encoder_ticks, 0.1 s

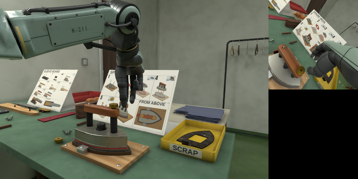R joints 27 20 87 25 -78 -41, 657 -181 1006, 2 1 -100, 96 26 3, 41, tips 21 28 148, 31 88 150, 8 88 150, -13 49 80. Torso joints 823. Base. Camera 165 -450 1108, 89 44 -12, 44 -90 0
2355,2276,3042,2337,1159,1581,41,21,28,148,31,88,150,8,88,150,-13,49,80,823,0,0,2048

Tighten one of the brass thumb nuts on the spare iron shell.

2379,2249,3084,2355,1127,1553,45,19,24,148,31,88,150,8,89,150,-13,49,80,823,0,0,2048
